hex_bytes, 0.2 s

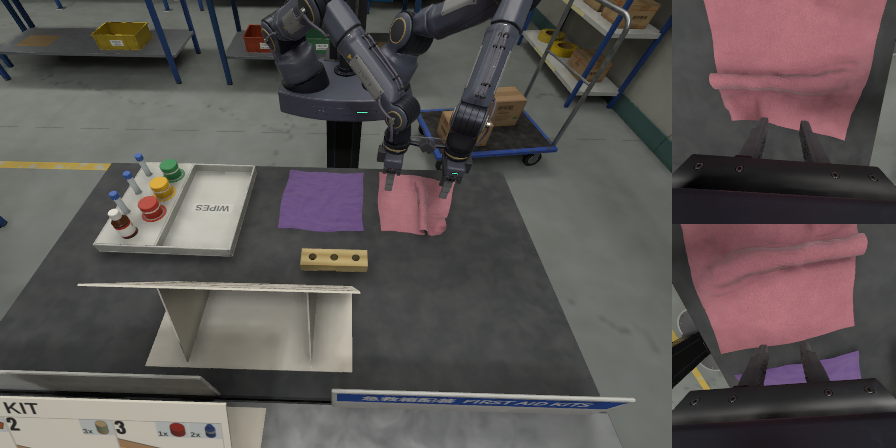R 162 662 705, 0 100 0, -20 0 -98, 40. L 314 661 674, 0 100 0, 20 0 98, 39. Base. Camera 747, 1 77 63, 100 -1 0

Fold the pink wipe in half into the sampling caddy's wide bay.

7FF800800800800800A3F8007FF801800800800A427EF827807
